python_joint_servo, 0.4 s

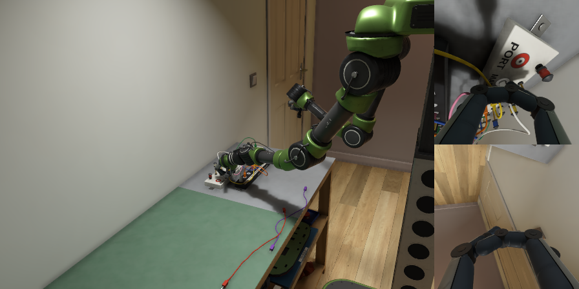R joints 15 7 113 -56 -102 -37, 532 -503 1064, 56 -65 -52, 83 48 28, 0, tips 0 -18 146, 12 -22 97, -12 20 146. L joints -24 27 50 -64 -25 -77, 736 -40 843, 50 -34 -80, 84 42 35, 0, tips 0 7 145, 12 21 97, -12 -12 143. Torso joints 685. Base. Camera -52 1223 1624, 50 -78 -39, -85 -52 -7
right.servo_j([0.259, 0.127, 1.977, -0.971, -1.778, -0.651])
right.gripper.move(0.000)
right.move_thumb(0.000, -0.018, 0.146)
right.move_index(0.012, -0.022, 0.097)
right.move_middle(-0.012, 0.020, 0.146)
left.servo_j([-0.415, 0.475, 0.867, -1.109, -0.435, -1.336])
left.gripper.move(0.000)
left.move_thumb(0.000, 0.007, 0.145)
left.move_index(0.012, 0.021, 0.097)
left.move_middle(-0.012, -0.012, 0.143)
torso.move(0.685)
base.move(0.000, 0.000, 0.000)

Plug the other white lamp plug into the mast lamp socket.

right.servo_j([0.258, 0.132, 1.969, -0.972, -1.778, -0.651])
right.move_index(0.012, -0.021, 0.097)
right.move_middle(-0.012, 0.020, 0.147)
left.servo_j([-0.414, 0.496, 0.804, -1.178, -0.422, -1.263])
left.move_thumb(0.000, -0.005, 0.140)
left.move_index(0.012, 0.021, 0.098)
left.move_middle(-0.012, 0.006, 0.136)
